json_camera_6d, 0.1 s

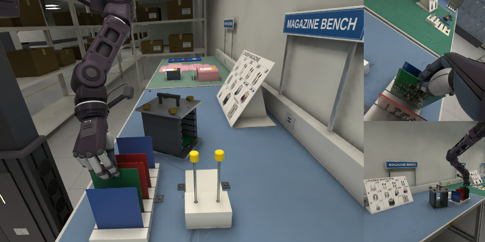R -142 104 425, 27 87 41, 0 43 -90, 0, tips 13 36 104, 20 44 105, 5 44 104, -8 34 51, -17 34 46. Base. Camera 415, -6 -90 -43
{"arm": {"position": [-0.142, 0.104, 0.425], "rotation": [0.964, -0.241, -0.112, 0.001, 0.427, -0.904], "gripper": 0.000, "thumb": [0.013, 0.036, 0.104], "index": [0.020, 0.044, 0.105], "middle": [0.005, 0.044, 0.104], "ring": [-0.008, 0.034, 0.051], "little": [-0.017, 0.034, 0.046]}, "base": [0.000, 0.000, 0.000]}

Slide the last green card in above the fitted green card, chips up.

{"arm": {"position": [-0.181, 0.084, 0.416], "rotation": [0.964, -0.239, -0.113, 0.001, 0.429, -0.903], "gripper": 0.000, "thumb": [0.019, 0.073, 0.079], "index": [0.015, 0.024, 0.094], "middle": [0.003, 0.027, 0.093], "ring": [-0.008, 0.034, 0.049], "little": [-0.017, 0.034, 0.044]}, "base": [0.000, 0.000, 0.000]}
